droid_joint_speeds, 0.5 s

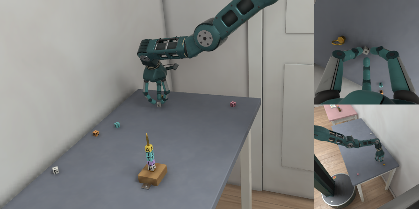R joints -10 44 38 -39 -69 -104, 629 27 32, 0 0 -100, -55 83 0, 24, tips 0 -20 152, 17 10 153, -18 10 153. Torso joints 717. Camera -310 957 644, 64 -63 -43, -73 -67 -12

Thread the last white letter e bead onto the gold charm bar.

[0.00, 0.10, -0.32, -0.06, 0.17, 0.16, 0.99, 0.000, 0.010, -0.004, -0.012, -0.008, -0.006, 0.010, -0.006, -0.004, 0.000]
